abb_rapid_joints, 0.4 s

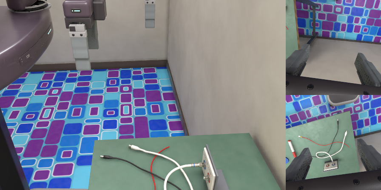R joints -7 -2 14 130 0 38 7, 313 -156 1150, 0 0 -100, 0 100 0, 94. L joints -3 23 10 105 0 43 3, 447 173 1118, 0 0 -100, 0 100 0, 94. Torso joints 835. Base. Camera 450 -712 1410, -3 83 -55, 100 2 -1
T_ROB_R: MoveAbsJ [-7.1,-2.3,14.0,130.2,0.0,38.2,7.1], vmax, fine, tool0;
T_ROB_R: g_MoveTo 94.0;
T_ROB_L: MoveAbsJ [-2.5,23.2,9.7,104.6,0.0,42.6,2.5], vmax, fine, tool0;
T_ROB_L: g_MoveTo 94.0;
Set_torso [835.3];
Set_base [0.0,0.0,0.0];

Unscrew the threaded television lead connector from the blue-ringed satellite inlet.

T_ROB_R: MoveAbsJ [-6.7,-1.1,14.4,129.3,0.0,37.1,6.8], vmax, fine, tool0;
T_ROB_L: MoveAbsJ [-2.5,23.3,9.7,104.5,0.0,42.6,2.5], vmax, fine, tool0;
